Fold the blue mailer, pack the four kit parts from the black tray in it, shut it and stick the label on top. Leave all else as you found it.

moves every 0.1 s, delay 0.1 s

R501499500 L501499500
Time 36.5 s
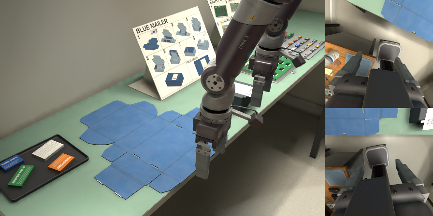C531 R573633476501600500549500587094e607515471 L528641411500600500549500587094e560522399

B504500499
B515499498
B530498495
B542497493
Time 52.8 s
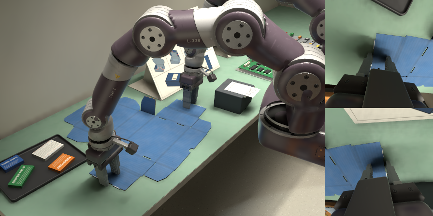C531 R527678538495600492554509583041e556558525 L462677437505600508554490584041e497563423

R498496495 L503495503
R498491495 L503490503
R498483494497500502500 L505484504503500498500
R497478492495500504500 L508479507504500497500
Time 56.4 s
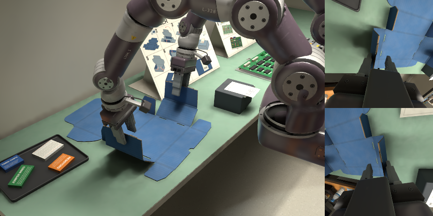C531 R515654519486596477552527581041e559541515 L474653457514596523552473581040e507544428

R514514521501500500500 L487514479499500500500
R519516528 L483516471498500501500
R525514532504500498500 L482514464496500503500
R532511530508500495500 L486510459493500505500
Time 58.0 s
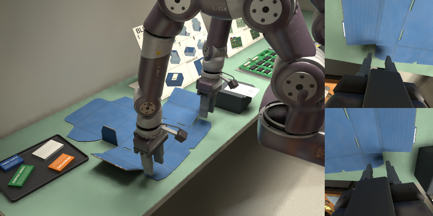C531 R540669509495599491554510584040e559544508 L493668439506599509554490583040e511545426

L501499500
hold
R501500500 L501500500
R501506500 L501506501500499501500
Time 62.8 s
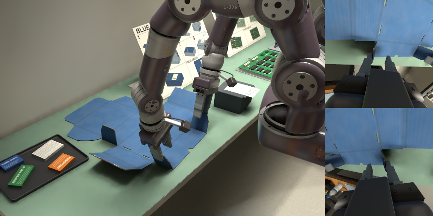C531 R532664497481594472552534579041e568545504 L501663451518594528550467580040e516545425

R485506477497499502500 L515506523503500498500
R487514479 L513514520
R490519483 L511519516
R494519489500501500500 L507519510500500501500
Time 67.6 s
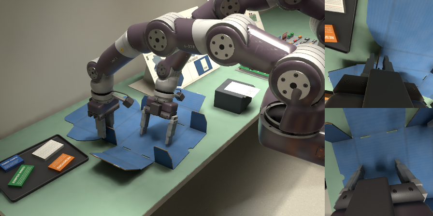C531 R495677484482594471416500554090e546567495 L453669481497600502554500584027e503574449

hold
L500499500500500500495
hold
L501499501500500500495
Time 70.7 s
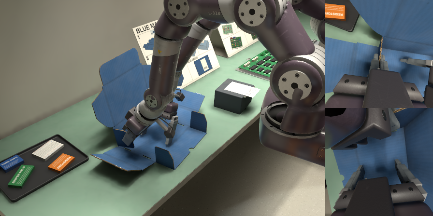C531 R495677484482594471416500554090e546567495 L472669469457586528554499584006e513553442

hold
hold
hold
L498505502
R502507502501501499500 L498504501
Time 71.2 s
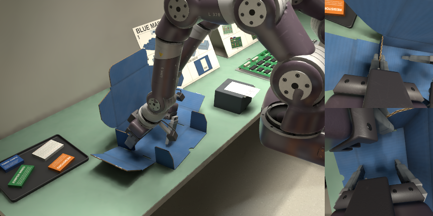C531 R495677484482594471416500554090e546568495 L474670469457586528554499584006e513554442

R505500506503501498500
R509489512505501497500
R512472519508500495500 L499503502
R516460523510500494500
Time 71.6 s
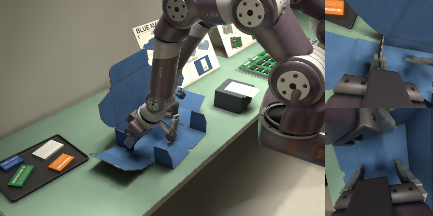C531 R496676486484595474416500554090e547564495 L473671469458586528554499584006e513554442

R517462524511505494500
R514472523510511494500
R509484521507516495500
R506493518506518497500
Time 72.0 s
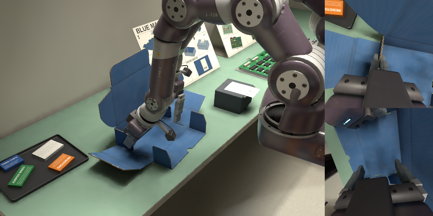C531 R502661496491599489420499560090e550549496 L473671469458586528554499584006e513554443

R505498515505518499500
R504499514504518499500
R504500514504519499500
R504502513504517499500
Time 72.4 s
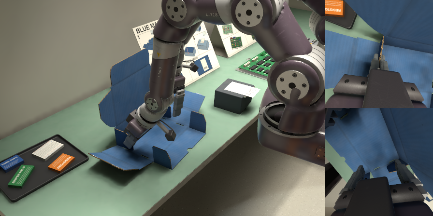C531 R504659503492600498439496579090e551546496 L473671469458586528554499584006e513554443

R504507509503512499500
R503511505502508500500
R502511502
R501509501
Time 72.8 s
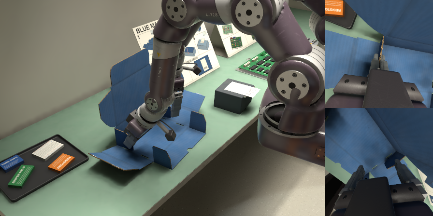C531 R505662507493600504456493590090e550549497 L473671469458586528554499584006e513554442

hold
hold
R500506500
hold
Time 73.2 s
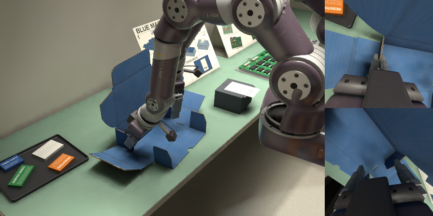C531 R506663507492600506457491590089e550549497 L473671469458587528554499584006e513555443

L500500501500500500532
hold
R500506500498499499500
hold
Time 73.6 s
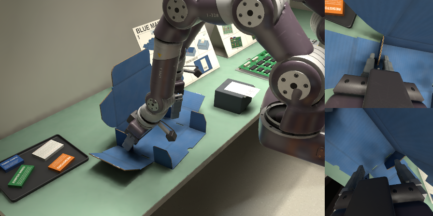C531 R505663507492599507457491590089e550549497 L473671469458587528554499584039e513555443

L501499499
L507497496501500501500
L515494491501500503500
L525489484502500505500
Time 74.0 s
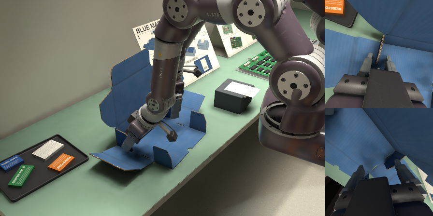C531 R505663507493599507458490590089e550550496 L475671468458586528554499584038e514554442

L533487479504500507500
L536491478507500511500
L536497478510500516500e505524500
L532502480513500519500
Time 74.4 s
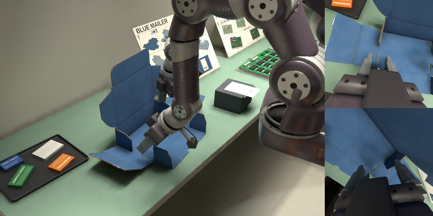C531 R505663507492599507457490590089e550550496 L488666459448579533554500584038e518552440

L528504483513500520500
L522503487510500516500
L516502491508500512500
L508502496
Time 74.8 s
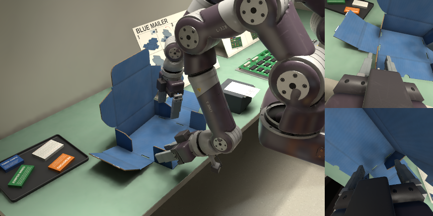C531 R505663507493599507458490590089e550550496 L500667451430556545554500584038e520571440

L502501499
hold
hold
hold
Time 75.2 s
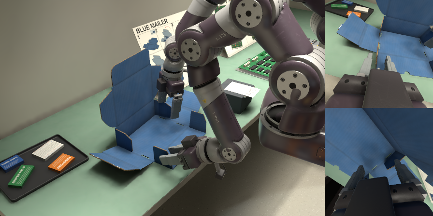C531 R505663507492599507457490590089e550550496 L502667450427550547554500584038e521576440

hold
hold
L499501502
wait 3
L500500500500500500462
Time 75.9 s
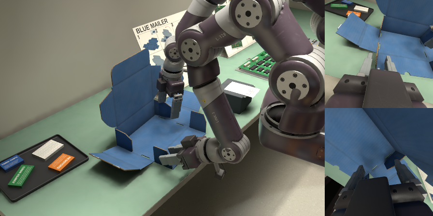C531 R505663507492599507457490590089e550550496 L502668450427550547554500584038e522576440

hold
hold
hold
hold
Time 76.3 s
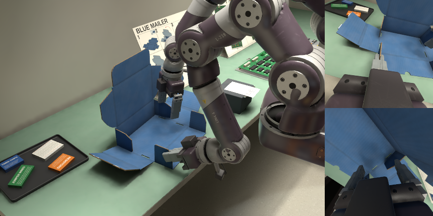C531 R505663507492599507457490590089e550550496 L502668450427550547554500584002e521576440

hold
L499499502499500499500
L498498502497500496500
L496497503495500492500
L494495503492500488500
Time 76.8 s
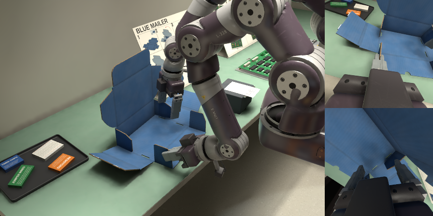C531 R505663507492599507457491590089e550550497 L501667451429555545554500584002e521574440

L493495503491500485500
L493495504490500484500
L494496504490500485500
L494496504490500484500
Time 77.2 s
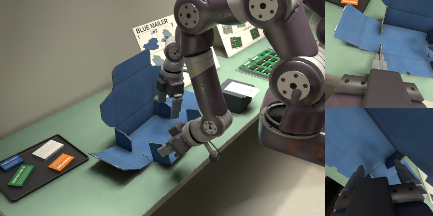C531 R505663507492599507457491590089e550550497 L498665452443574536554500584002e519557439

L493497504490500484500
L493498504490500484500
L493499504490499484500
L493499504490499484500
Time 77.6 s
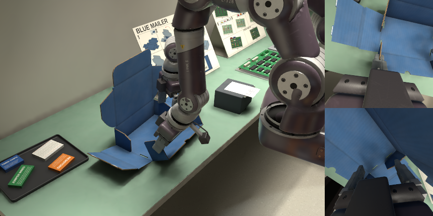C531 R505664507492599507457491590089e550550497 L495664454463590524554500584002e519544439

L493499505490500484500
L494500505490500485500
L493500505490499485500
L493502504490499485500
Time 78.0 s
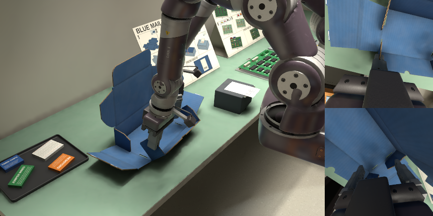C531 R505664507492599507457491590090e550550497 L492663456486599509554500584002e517540440

L493503504490500485500
L494504504490500485500
L493505505491500486500
L491507506492500489500
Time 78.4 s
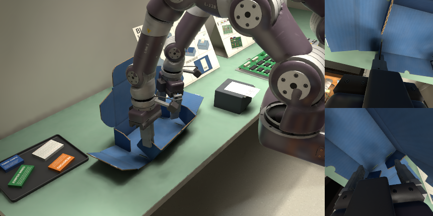C531 R505664507492599507457491590090e550550497 L489663458510599494554500584002e512545443

L489510506495500493500
L488513508498500498500
L489514507
L493511504
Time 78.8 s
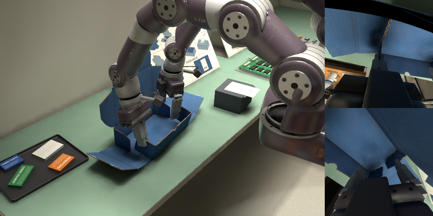C531 R505664507492599506457491590090e550550497 L485665461522596485554500584003e507554446

Le495500503
Le495499503
L499506501501500502500
hold
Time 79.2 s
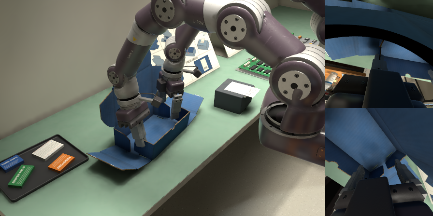C531 R505664507492599506457491590090e550550497 L484666461522597486554500584002e506556446

hold
R501503501497497497500 L499506501501500503507
R502502502496493496500
R501501504495489494500
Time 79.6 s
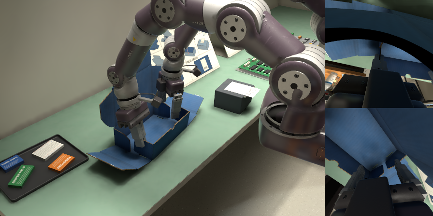C531 R505663508494600505455493589090e550550497 L484666462521597486554500584002e506556447

R501500505493486492500
R501500505492484491500
R502501506493483492500
R503503506495482494500
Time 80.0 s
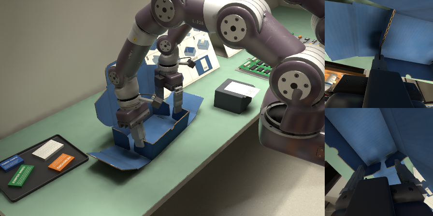C531 R506661510504600498438504578089e549551501 L483666462520597487554500584002e506556447

R504505505496481498500
R505508504497482501500
R505509504499484502500
R503511502501490503500
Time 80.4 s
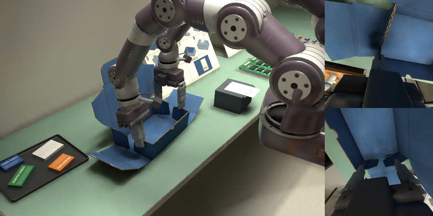C531 R507661513505600498420505560089e549552503 L483666462520597487554500584002e506556447

R502513499502495504500
R501512498500498502500
hold
hold
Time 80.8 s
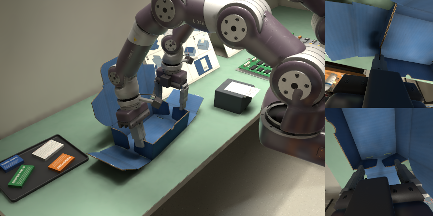C531 R508661513499600502417498556089e550550502 L483666462520597487554500584002e506556447

R502511499498499498478 L501504500500500500540
R502512499 L501503500500500501540
L501494499501500503540
L499481500503500506510
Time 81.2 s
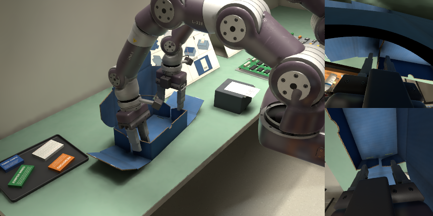C531 R508663513501600500417500555067e550551502 L484667461520597487554501584042e506556447

L494475498507500512500
L486474495511501519500
L478483492514501523500
L472493490515501525500
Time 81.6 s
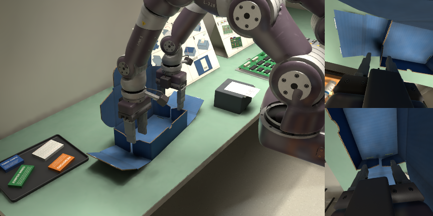C531 R508663513501600500417501555067e550551502 L479657460497600500554502584045e512542442

L473497491514500524500
L475498491511500522500
L474498487509499520500
L468499478510497517500
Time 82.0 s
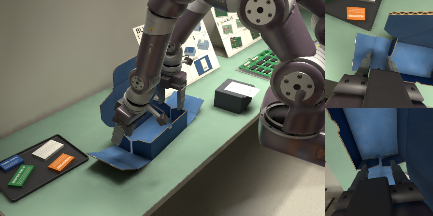C531 R508663513501600500417501555067e550551502 L468655455464591518553504585045e513538434

L465501472512495512500
L466504468510494504500
L467507467509493498500
Re497505501 L469516471511493495500e480523468
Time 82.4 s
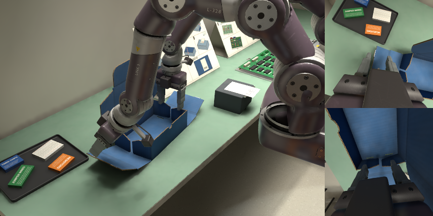C531 R508663513501600500417501555067e550551502 L453656443451582529546497588045e506543422

L473521479515497493500e478531467
L480520488523505492500
L489517494528510491500
L498512497520509493500
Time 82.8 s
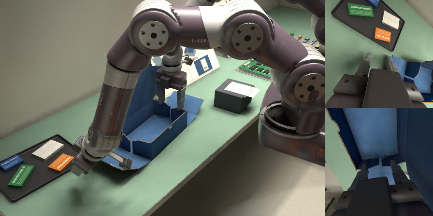C531 R508663513501600500417501555067e549550502 L442664435461576552546467582045e496555407

L501504499
hold
hold
hold
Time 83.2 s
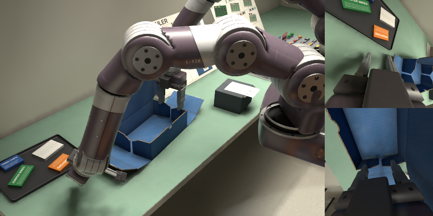C531 R508663513501600500417501555067e549550502 L442666434467570563549455575045e492564400

L502506504501500499500
L505511508502501498500
L509506513506501496500
L512498517510500493500
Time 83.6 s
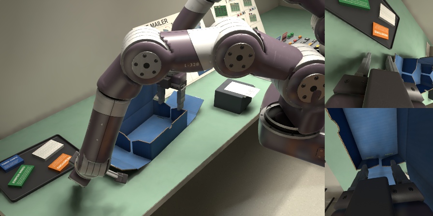C531 R508663513501600500417501555067e549550502 L444669436469569565548452573045e492566400

L514489521511500493500
L516483524509500495500
L518483527507500495500
L519486530506500495500
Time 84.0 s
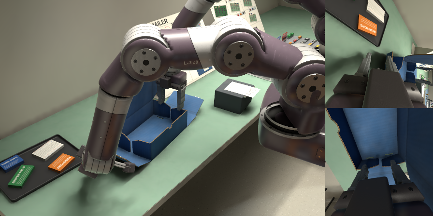C531 R508663513501600500417501555067e549550502 L450663445475561575543438566044e492566402

L521489532506501496500
L520489531506501497500
L520491530505501497500
L520493530503501498500
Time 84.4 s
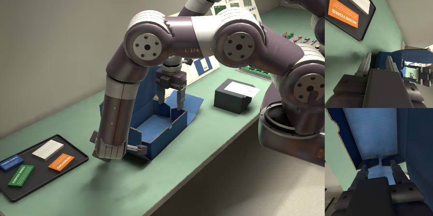C531 R508663513501600500417500555067e549550502 L458658458478556580539430559045e493561409

L519497529498501501500
L518501527493500505500
L513505521487500508500
L508508513483501511500
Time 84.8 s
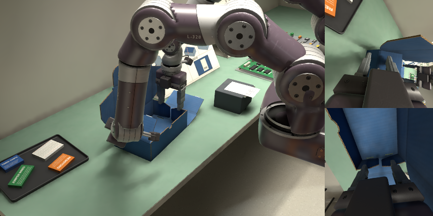C531 R508663513501600500417501555067e549550502 L466657470476559577541434563044e496557420

L505509508482501512500
L503511504481500512500
L501512502481500511500
L501514502481501511500
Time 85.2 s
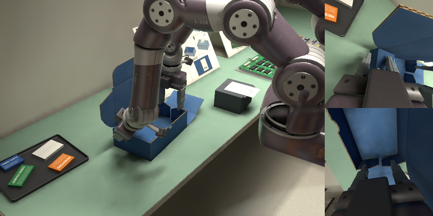C531 R508663513501600500417500555067e549550502 L467661473464572559551462577045e503553431

L500519500480500512500
L499523499481500511500
L499523498485500509500
L499519498490500506500
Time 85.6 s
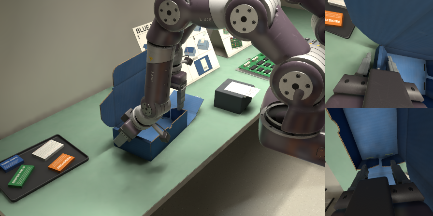C531 R508663513501600500417501555067e549550502 L468669473452578539555492583045e508556441

L499511498494500503500
hold
hold
L499502500500499501460
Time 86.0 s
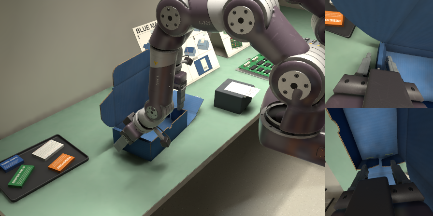C531 R508663513501600500417501555067e549550502 L467673472449579534555500583045e509560444

L499501499500499501460
L499499499500500500460
L498498498501499500482
L498498499501500501500
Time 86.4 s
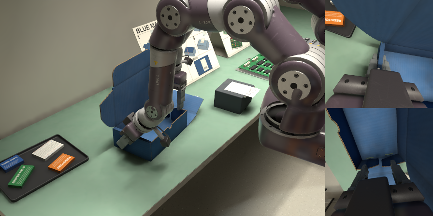C531 R508663513501600500417500555067e549550502 L467673472449579533555500584013e510559444

hold
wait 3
L499501500501500501509
L499504501
L499507501
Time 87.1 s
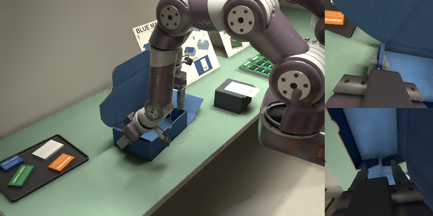C531 R508663513500600500417500555067e549550502 L467673472449579533554500584013e510559444

L500511501
L500514501500501500509
L500516501
hold
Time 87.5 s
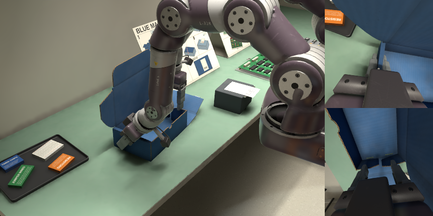C531 R508663513500600500417500555067e549551502 L467673472450580532554500584014e509560445

R498501501500500500500 L498501501500500500500
hold
hold
hold
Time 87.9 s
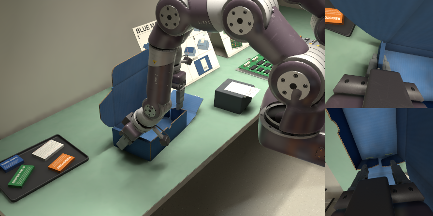C531 R507662513501600500417500555067e549551502 L467673472451581531554500584014e509559445

hold
R501496500500505503478 L500502500501500501490
R500491500500511506500
R498489500501518510500
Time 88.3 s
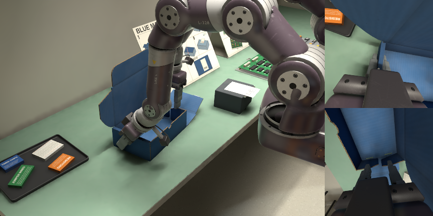C531 R507661513497600500420498560045e550549502 L467673472451581532554500584013e509559444

R496490501502524514500 L500503499
R495493501500527516500 L497503495
R494496501498527518500 L494503490
R494497502496527518500 L490503483501499501500
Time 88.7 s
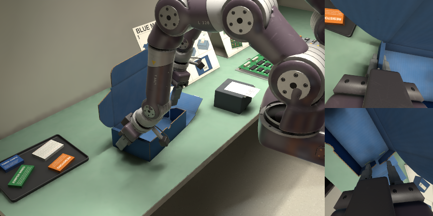C531 R505658514477597506449483585045e554543501 L466673471451581532554500584013e509559444

R494497502494527518500 L487503477501498501500
R494498504493526519500 L486503475
R496498507492525518500 L486503476500499502500
R501499516491524516500 L488503480500498502500
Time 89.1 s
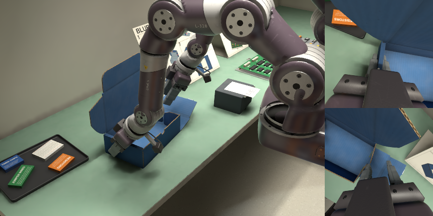C531 R503657516454588512492483598045e558543501 L461673462451581531552500585013e505559437

R507501526490522514500 L492503485
R513503537489519511500 L495506492
R517506544489517508500 L498508497501500501500
R515516544487518507500 L499509498
